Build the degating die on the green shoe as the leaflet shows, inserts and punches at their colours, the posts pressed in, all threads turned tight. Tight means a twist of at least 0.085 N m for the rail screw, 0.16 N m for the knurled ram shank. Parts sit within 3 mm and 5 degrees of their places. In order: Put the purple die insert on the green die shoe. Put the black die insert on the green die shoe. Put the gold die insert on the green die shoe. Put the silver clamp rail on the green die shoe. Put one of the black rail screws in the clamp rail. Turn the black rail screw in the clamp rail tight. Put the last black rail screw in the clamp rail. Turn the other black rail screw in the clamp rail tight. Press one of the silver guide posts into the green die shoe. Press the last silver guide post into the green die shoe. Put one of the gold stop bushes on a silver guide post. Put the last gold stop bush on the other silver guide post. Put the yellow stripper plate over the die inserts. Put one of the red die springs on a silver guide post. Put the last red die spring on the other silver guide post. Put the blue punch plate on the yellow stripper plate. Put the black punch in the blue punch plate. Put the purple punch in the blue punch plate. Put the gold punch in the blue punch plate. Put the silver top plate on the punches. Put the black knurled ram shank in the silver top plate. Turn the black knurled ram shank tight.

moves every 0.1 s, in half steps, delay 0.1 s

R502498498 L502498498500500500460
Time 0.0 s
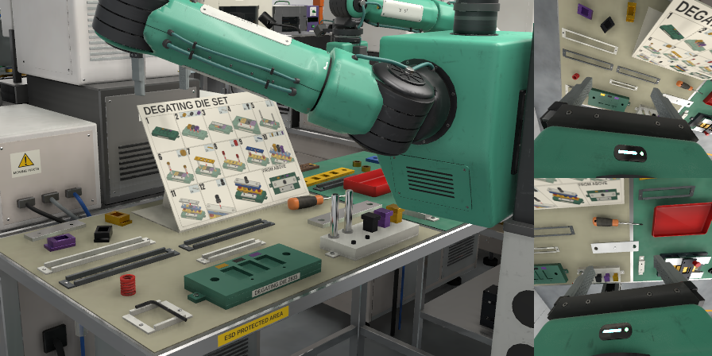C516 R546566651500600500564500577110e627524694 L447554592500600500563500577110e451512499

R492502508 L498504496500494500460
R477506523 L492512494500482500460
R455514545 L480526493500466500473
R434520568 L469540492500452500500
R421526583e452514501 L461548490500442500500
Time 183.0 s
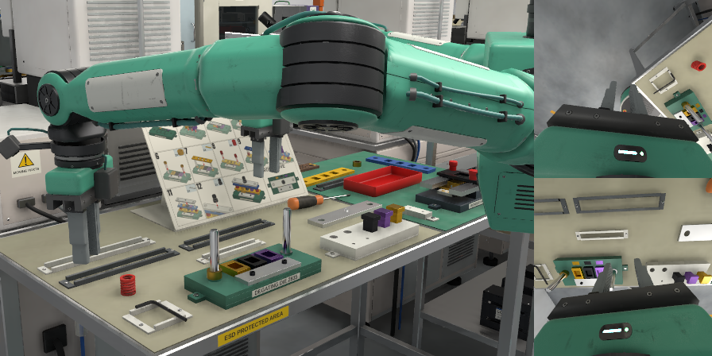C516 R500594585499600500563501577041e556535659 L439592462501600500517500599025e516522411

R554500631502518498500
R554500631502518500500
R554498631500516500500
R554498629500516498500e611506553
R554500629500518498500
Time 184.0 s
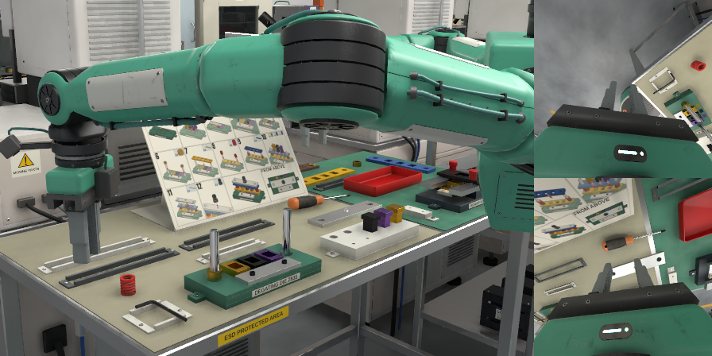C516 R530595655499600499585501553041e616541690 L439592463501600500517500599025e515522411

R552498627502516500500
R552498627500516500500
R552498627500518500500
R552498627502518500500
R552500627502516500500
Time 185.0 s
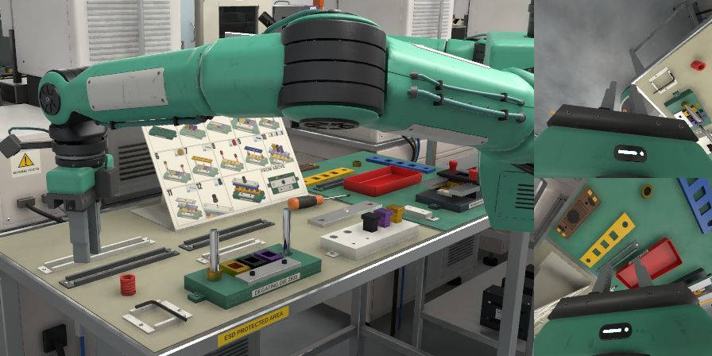C516 R559595725499600499597501523041e645545689 L439592463501600500517500599025e515522411

R543524612502516500500
R533550590502512500500
R524580561502508498500
R510594531
R503590510502502500500
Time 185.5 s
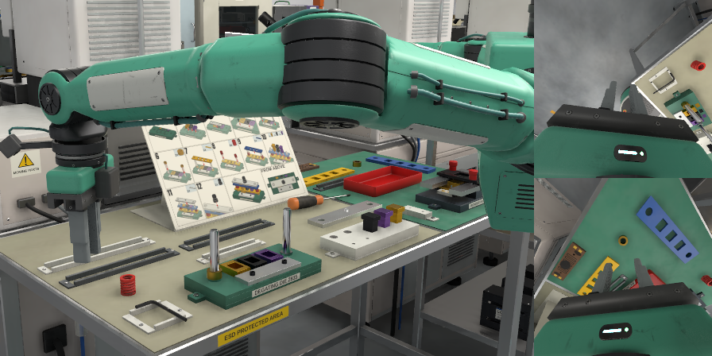C516 R570606752500600499599500511041e639545690 L439592463501600500517500599025e515522411

R500568498
R500544496502500502500
R500518496
hold
R500496498
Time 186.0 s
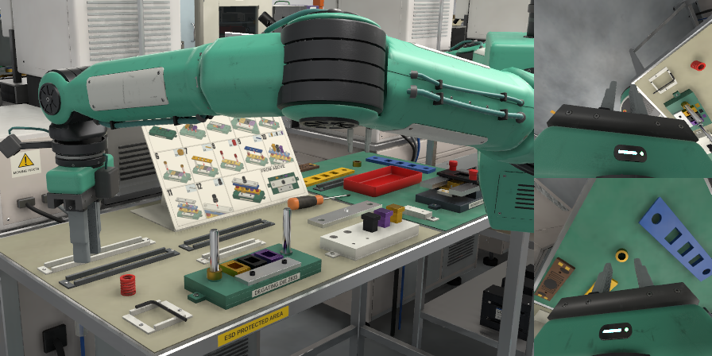C516 R571623753500600500599500510041e636548690 L439592463501600500517500599025e515522411

hold
R500502498
R500514500
R500524502
R498532504
R498534502
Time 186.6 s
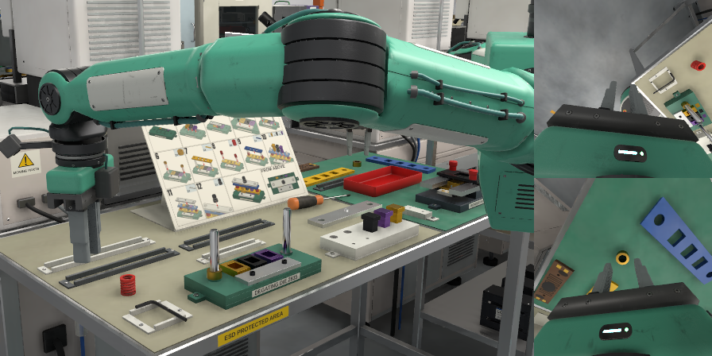C516 R570626754500600500599500510041e634549690 L439592463501600500517500599025e515522411

R500524500
R502512498
hold
hold
hold
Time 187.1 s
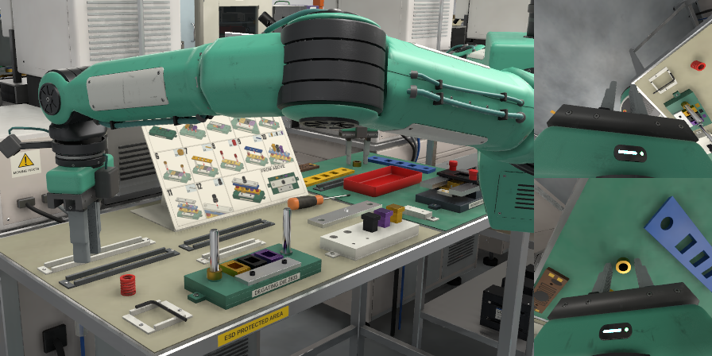C516 R570632755500600500599500510041e632550690 L439592463501600500517500599025e515522411

hold
R502498498
R500498496
R500498494
R500496494
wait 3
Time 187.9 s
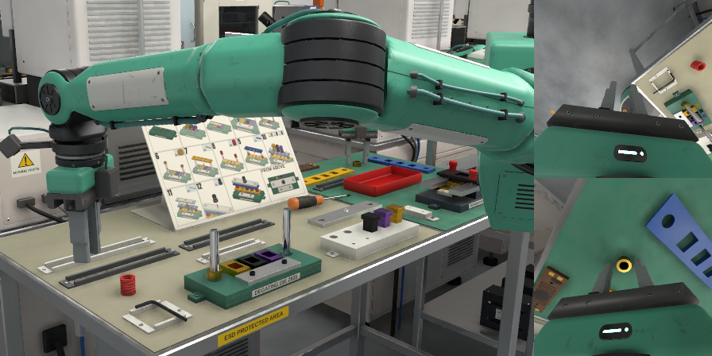C516 R570632754500600500599500510041e632550690 L439592463501600500517500599025e515522411

R502498498500500500460
hold
hold
hold
R502488498
R502470498
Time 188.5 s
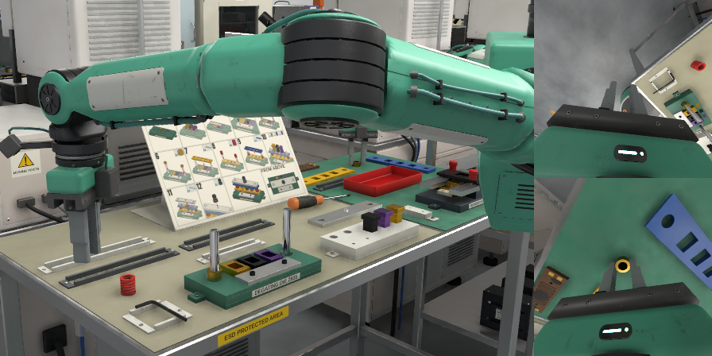C516 R570632754500600500599500510025e632550690 L439592463501600500517500599025e515522411

R502448498
R500432496
R499424490
R497420484
R494420472500502498500
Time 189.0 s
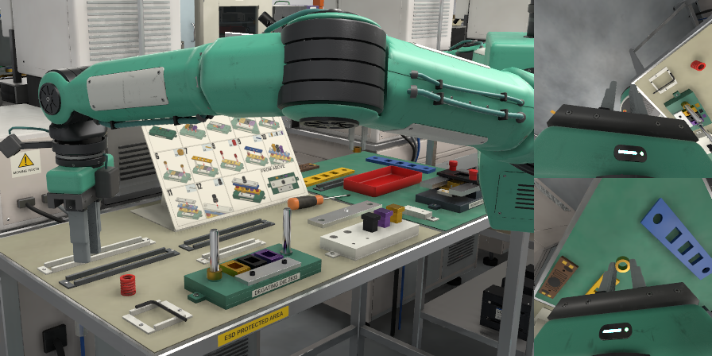C516 R570619753500600500599500510025e636548690 L439592463501600500517500599025e515522411

R489422457
R482430437500502500500
R477444417500502500500
R474464401500504500500
R469480390500504500500
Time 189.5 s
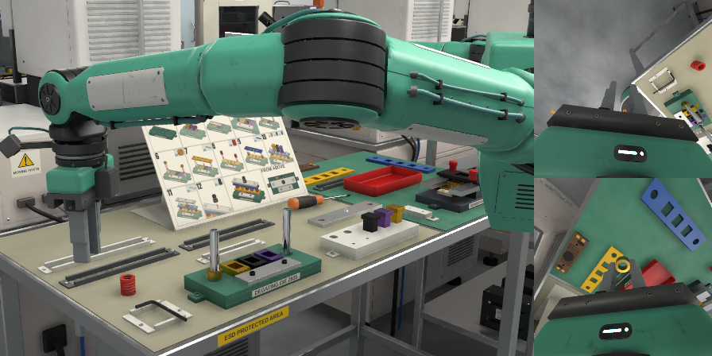C516 R565600740500600500600500509025e643546689 L439592463501600500517500599025e515522411

R467492382498504500500
R467498378498504500500
R467502378498504500500
R467502378498504500500
R467500378498506500500e474490504 Le496502504
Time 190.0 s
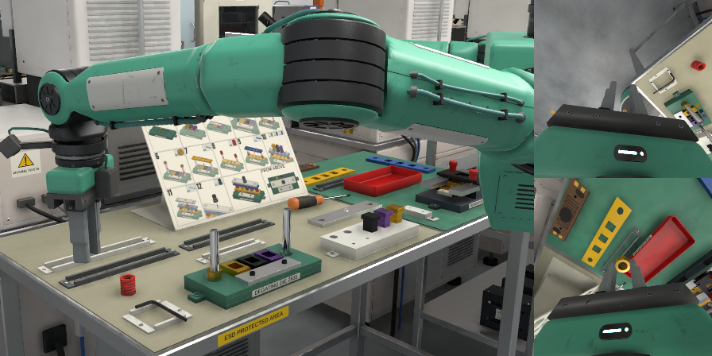C516 R556598709500600501600500505025e646546689 L439592463501600500517500599025e515522411

R467500378
R465498380500504500500
R467502378500504500500
R465500380498504500500
R467500380498504500500
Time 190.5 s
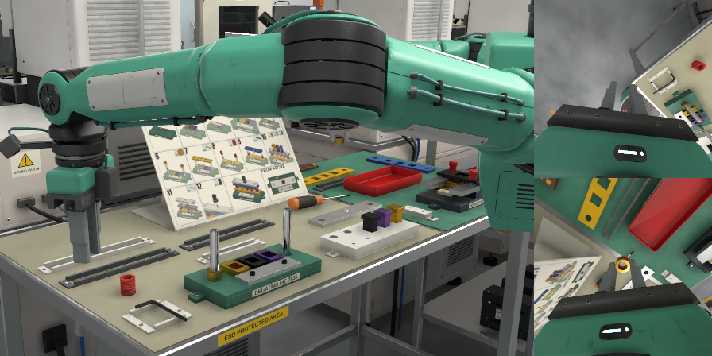C516 R546598677500600501600500500025e637544690 L439592463501600500517500599025e515522411

R467500380498506500500e420484499
R467500380
R467498382500504500500
R467500382500504500500
R467500380498504502500e395486478
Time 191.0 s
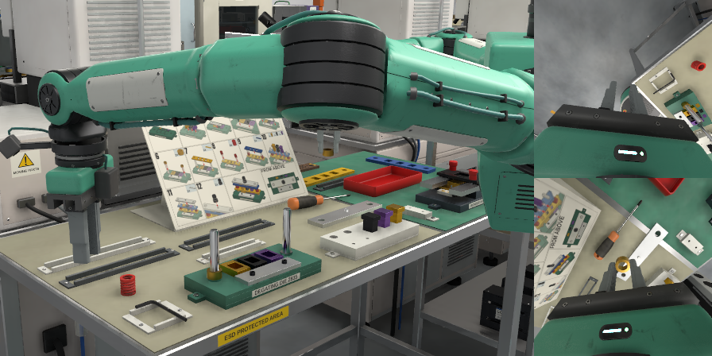C516 R536599645500600501600500496025e616541690 L439592463501600500517500599025e515523411

R467498382498504502500e394484472
R469498382500504500500e388484463
R467500382500506500500
R467498382
R467498382498504500500
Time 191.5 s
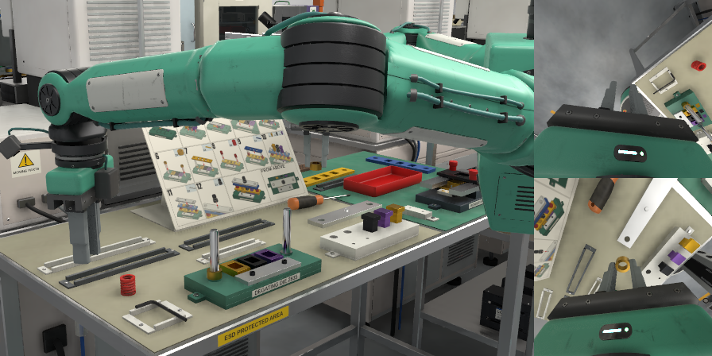C516 R526599612500600501600500491025e587537681 L439592462501600500517500599025e516523411

R469500382498504500500
R469500384500504502500e399492424
R469498384500504502500e405490415
R467498382498506502500e410498409
R469500390e423502410
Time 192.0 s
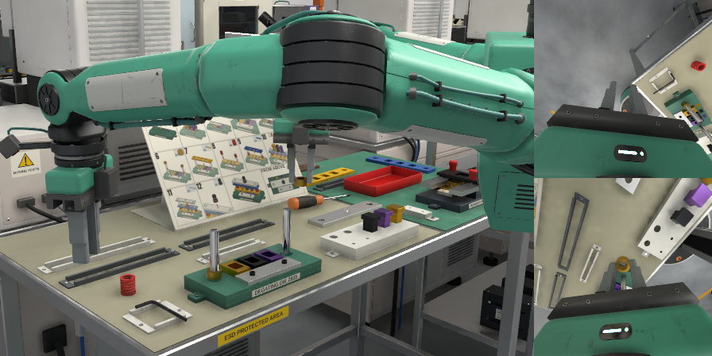C516 R516599580500600501599500488025e558535661 L439592462501600500517500599025e516522411

R472498401498504500500
R480500425
R489504455
R497508480500500502500
R502508496
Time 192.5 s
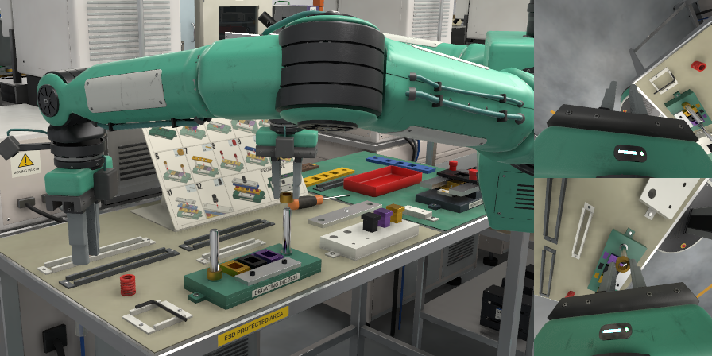C516 R508600557500600500599500484025e542535642 L439592462501600500517500599025e515522411

R502506500
hold
hold
hold
hold
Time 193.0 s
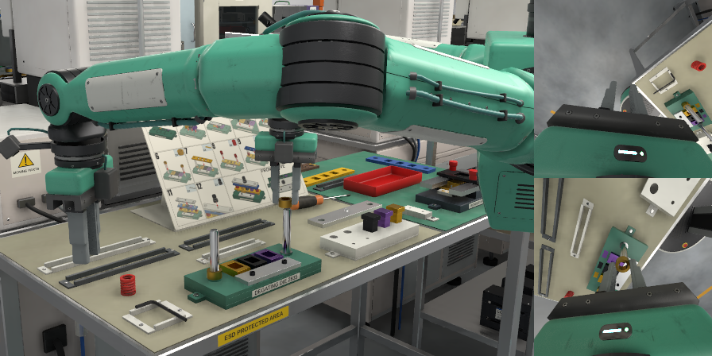C516 R508601556500600500599500484025e542536641 L439592462501600500517500599025e515522411

hold
hold
R504498506
hold
R504500504
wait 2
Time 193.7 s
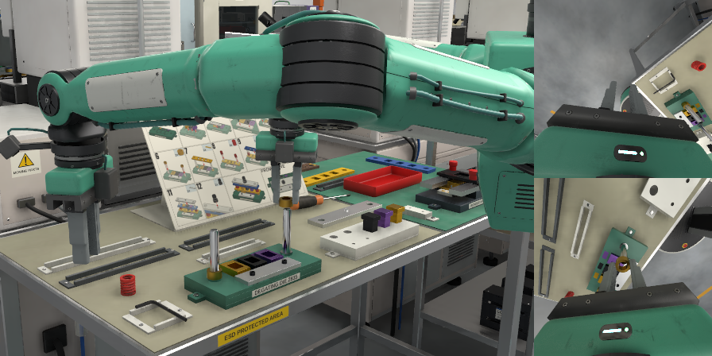C516 R508601556500600500599500484025e542536642 L439592462501600500517500599025e515522411

R504506500498500500500
R506514500496500502500
R506524500
R504532500
R502548502
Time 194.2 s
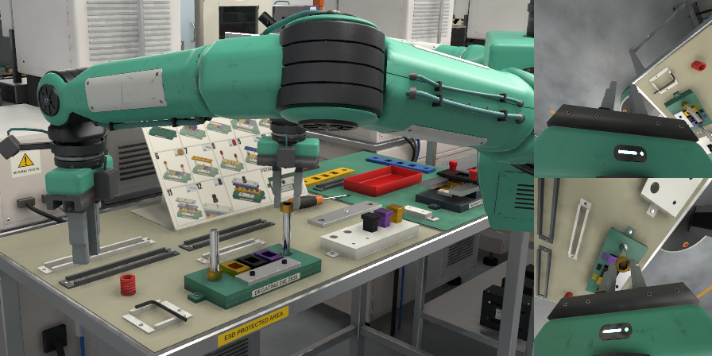C516 R509605556499600499599501484025e542538642 L439592462501600500517500599025e515522411

R502560502
R502566500
R502562502
R502548502
R504530502
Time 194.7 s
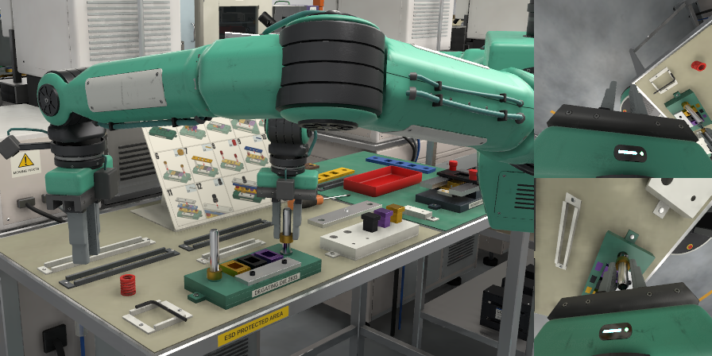C516 R509621556499600499599501485025e541547641 L439592462501600500517500599025e515522411

R504512500
hold
hold
hold
R502500502500500500510
hold
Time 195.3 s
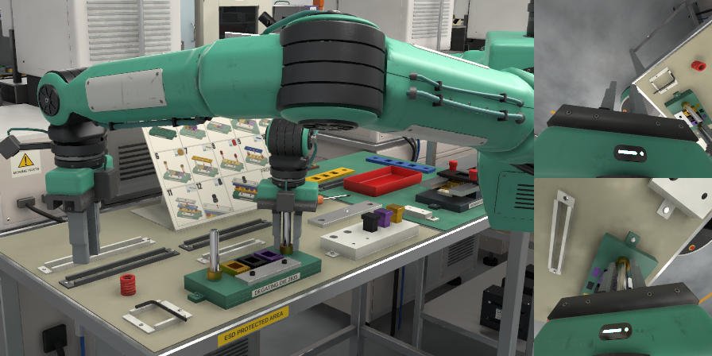C516 R509625556499600499599501485025e541550641 L439592462501600500517500599025e516522411

hold
hold
R502488504500502500500
R505472512
R514464531500504500527e516476527
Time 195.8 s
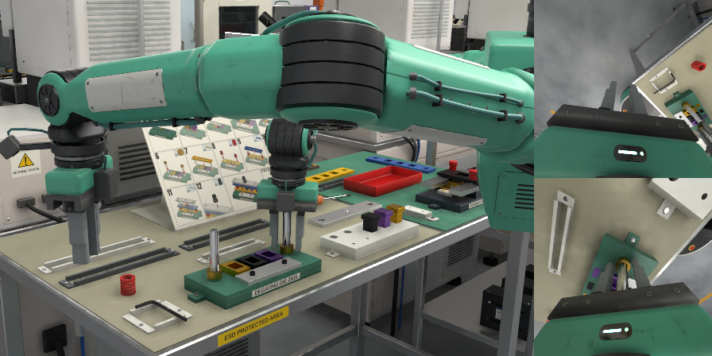C516 R509624556499600499599501484035e541550641 L439592462501600500517500599025e515522411

R524468561500506500500e533476552
R531478586500508500500e552482573 Le496498506
R538488600500510500500e565490582
R540494606500512498500e575492586
R541496610500512498500 Le496508502
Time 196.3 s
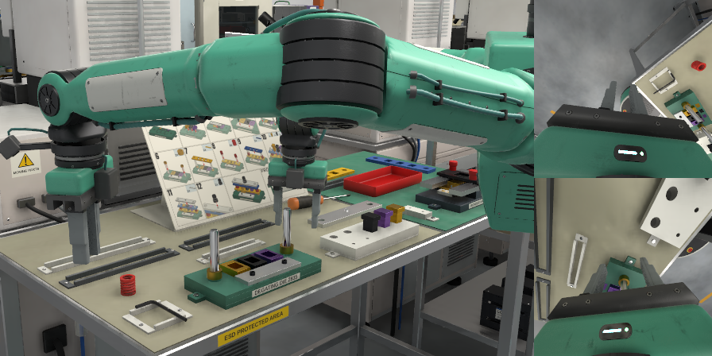C516 R515618574499600499598501478062e553544657 L439592462501600500517500599025e516522411

R541498612502514500500
R543500614502514500500
R539496614502512498500e602492568
R539498616502512498500e606494560
R535498614500512500500e607500550
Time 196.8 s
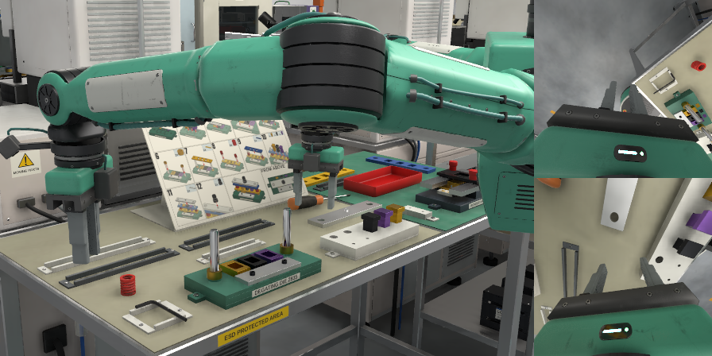C516 R527617604500600499594500466062e579543678 L439592462501600500517500599025e516523411

R533500616500512500500e605502540
R529500616502514500500
R527500617502514500500
R525500617500512498500
R519496617500512498500
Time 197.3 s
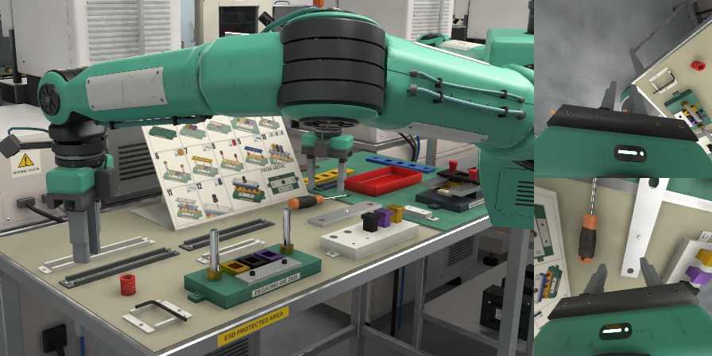C516 R535618635500600500589500455062e609544689 L439592463501600500517500599025e515522411

R517498617502512500500
R515498617502514500500
R511498618502514500500
R509498618500512500500
R507498618500512500500
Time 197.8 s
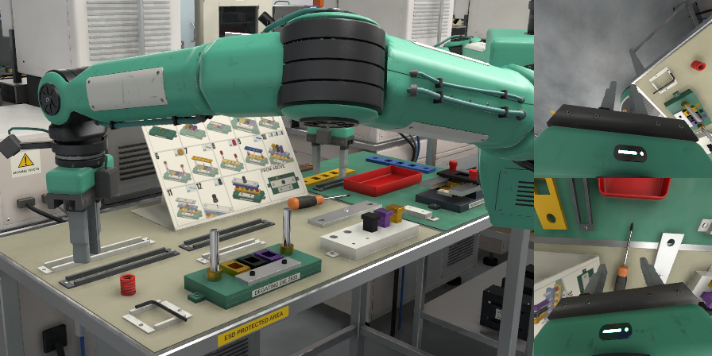C516 R540617668501600500583499444062e628545690 L439592463501600500517500599025e515522411

R507498618502512502500
R507498616502512502500
R505500616502512500500
R505506610502512500500
R504516598500512500500e478498501 Le496500506
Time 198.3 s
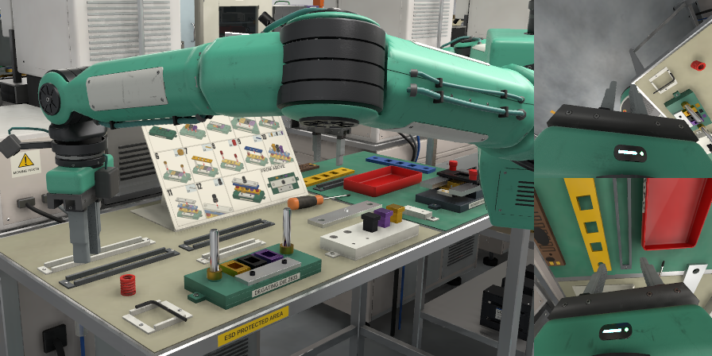C516 R542617700500600500576500435062e633546690 L439592463501600500517500599025e515522411

R503522576500508500500e476500503
R501524546502504502500e480504503
R503520520e486504503
R502508504502502500500e490500501
hold
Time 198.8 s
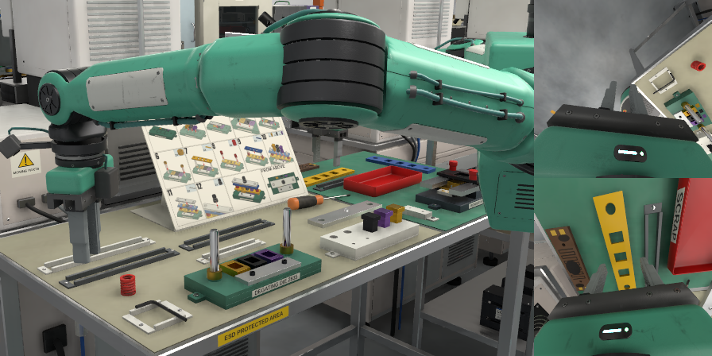C516 R543624718500600500572500431062e629546690 L439592463501600500517500599025e515522411

hold
hold
hold
R500496498
R500496496
R500496494
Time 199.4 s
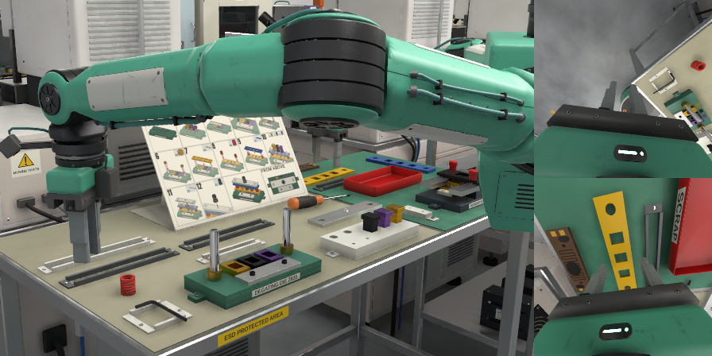C516 R543624718501600500571500430062e629546690 L439592463501600500517500599025e515522411

hold
hold
hold
R500512502
R500526504500500502500
R498536504
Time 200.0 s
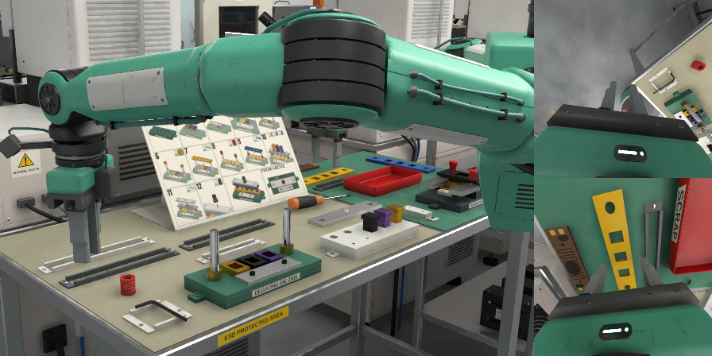C516 R543625718500600500571500430062e628546690 L439592463501600500517500599025e515522411

R500538504502498502500
R500530502
R502518500
hold
hold
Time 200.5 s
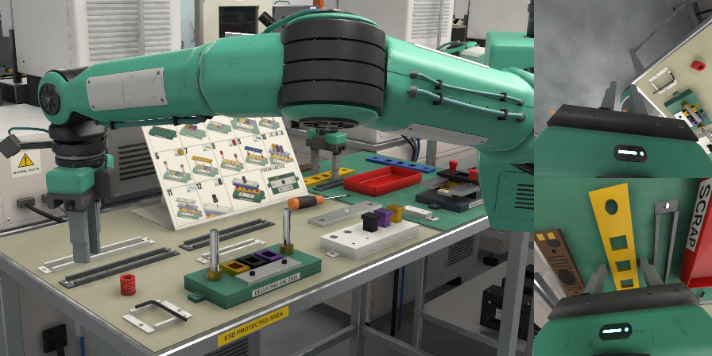C516 R542633719499600501572501431062e626548690 L439592463501600500517500599025e515522411

hold
R502498498500500500460
R502498498500500500460
R502498498500500500460
R502498498500500500490
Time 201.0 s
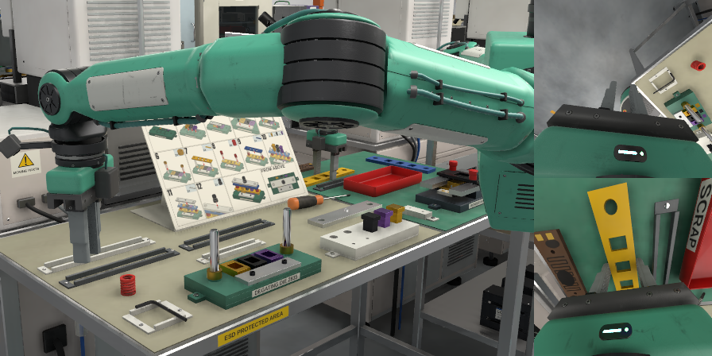C516 R542634719499600501572501431048e626548690 L439592463501600500517500599025e515522411

R502488498500500500490
R502468498500500500490
R500444500
R502426498
R504416494
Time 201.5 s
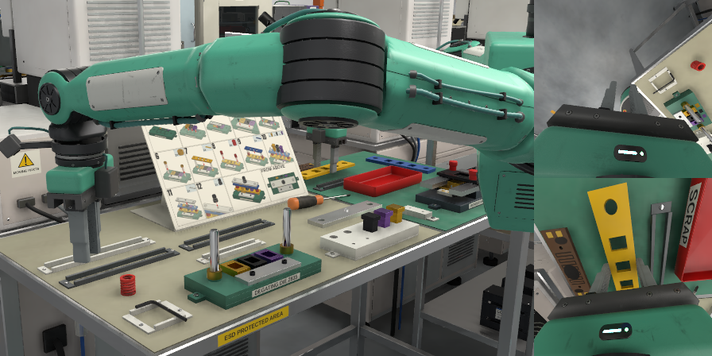C516 R542627719499600501572501431048e628547690 L439592463501600500517500599025e515522411

R501412488
R505414480
R508414467
R511418451
R516424433
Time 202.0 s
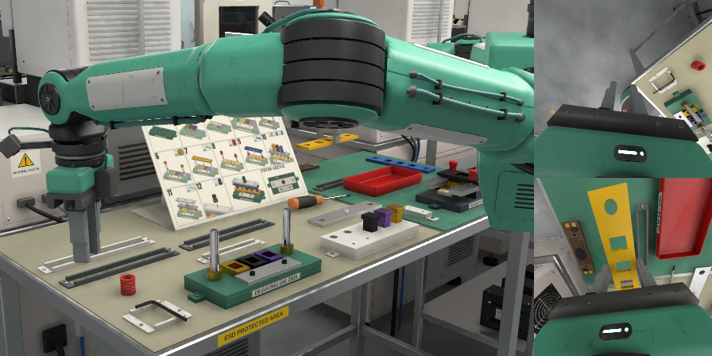C516 R543605713499600501572501431048e633544690 L439592463501600500517500599025e515522411

R521442413
R524462394
R527480382498502498500
R529490376
R529496374
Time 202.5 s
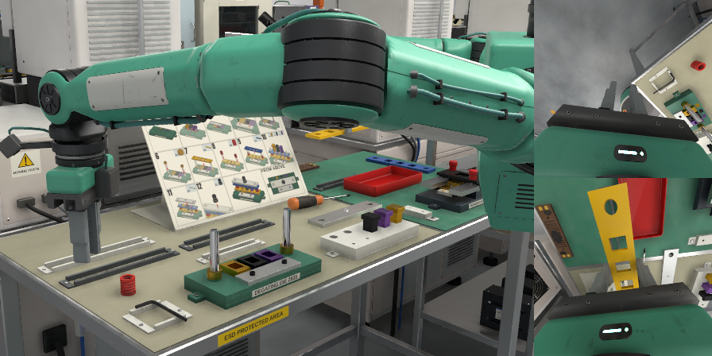C516 R549594687500600501571501430048e641544689 L439592463501600500517500599025e515522411

R529498374
R527498374e490492501
R522496372e476486503 Le498504502
R514496371500502500500
R506496371
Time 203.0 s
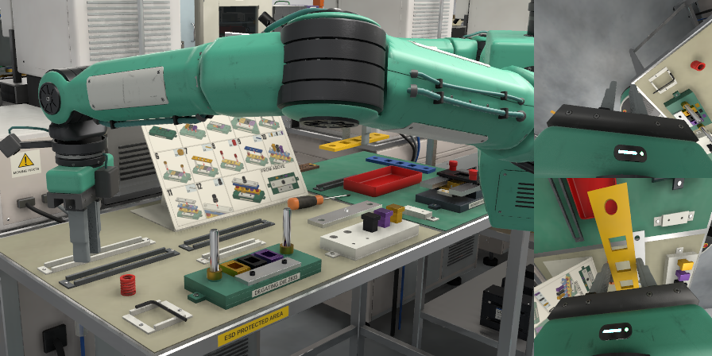C516 R554594654499600501571501430048e641543689 L439592463501600500517500599025e515522411

R498498370
R492498372
R482498373498500500500e375468489
R472498373e360464478
R463498378e350472465
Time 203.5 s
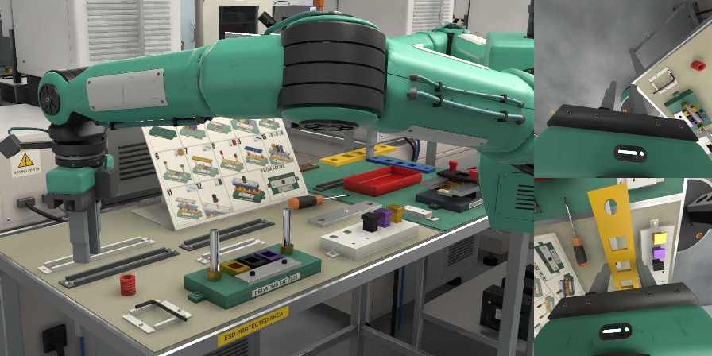C516 R551594620499600501570501429048e617538689 L439592463501600500517500599025e515523411

R455498378498500500500e347474451
R447498383498502500500e352474437
R439496387e359482426
R432496394e373490419
R426498398498500500500e385492413
